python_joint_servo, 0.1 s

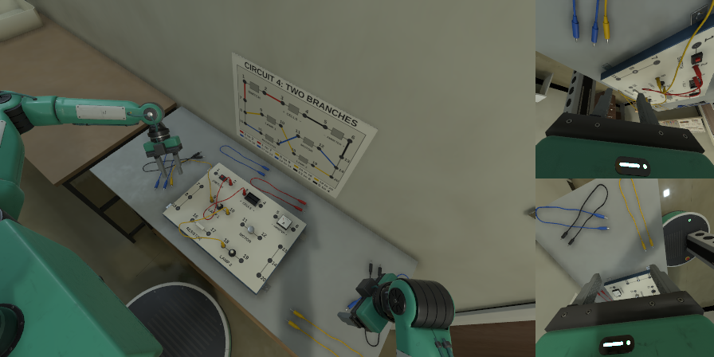R joints 77 80 -63 114 101 -97 -46, 474 -426 254, 3 17 -99, -99 17 0, 90. L joints 82 64 -93 106 -57 76 -102, 481 259 126, -32 -54 -78, 73 -67 16, 45. Torso joints 597. Base. Camera 262 -276 898, 45 28 -84, 61 -79 6
right.servo_j([1.348, 1.404, -1.093, 1.986, 1.765, -1.698, -0.795])
right.gripper.move(0.090)
left.servo_j([1.431, 1.119, -1.626, 1.842, -0.992, 1.327, -1.779])
left.gripper.move(0.045)
torso.move(0.597)
base.move(0.000, 0.000, 0.000)

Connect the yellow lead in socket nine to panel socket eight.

right.servo_j([1.348, 1.404, -1.092, 1.986, 1.766, -1.699, -0.795])
left.servo_j([1.345, 1.097, -1.637, 1.642, -0.844, 1.465, -1.896])
base.move(0.000, 0.000, 0.001)
